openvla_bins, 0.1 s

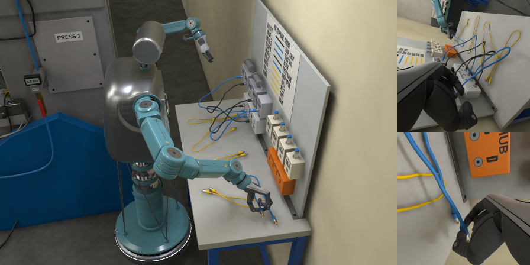R 253 323 1534, 13 99 4, 98 -13 14, 2, tips 18 34 105, 18 59 107, 7 44 64. L 70 -402 2127, 51 63 58, -14 -60 78, 12, tips 17 -28 106, 17 -66 108, 7 -44 74. Base. Camera 1245, -2 -79 -61

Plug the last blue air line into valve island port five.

128 123 124 128 127 127 0 128 128 128 128 128 128 128 128 128 130 132 123 128 128 128 33 128 128 128 128 128 128 128 128 128 128 128 128
